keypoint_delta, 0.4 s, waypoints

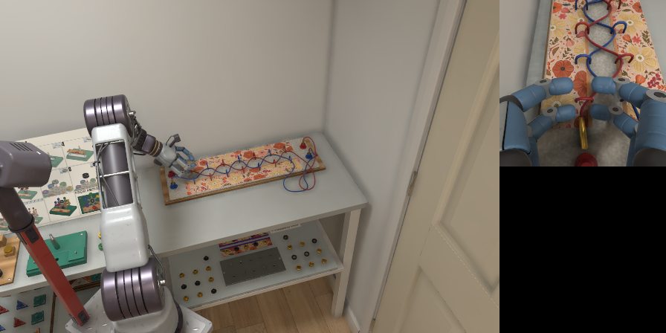R -273 1040 1188, 69 70 17, 25 -2 -97, 18, tips 18 -17 131, 18 17 130, -18 16 131, -18 -16 131. Camera 1082, -3 66 75, 100 5 0

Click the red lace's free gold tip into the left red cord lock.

R500505501503498491498498513t500506500i500494500m500495500r500505500
